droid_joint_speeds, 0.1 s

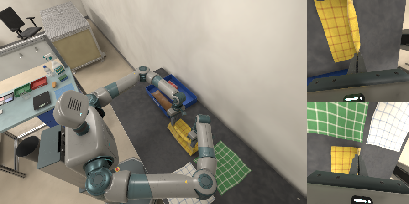R joints 82 25 -90 88 92 -94 -39, 600 -117 107, -20 -5 -98, -95 -22 21, 3. L joints 83 28 -93 98 96 -87 -8, 550 94 107, -23 -5 -97, -95 -22 23, 3. Torso joints 750. Base. Camera 320 -497 1150, 12 63 -77, 93 -35 -13

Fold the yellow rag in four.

[-0.04, -0.28, 0.01, -0.73, 0.14, -0.19, -0.51, 0.96, -0.11, -0.12, 0.08, -0.69, 0.34, -0.19, -0.51, 1.00, 0.000, 0.000, 0.000, 0.00]
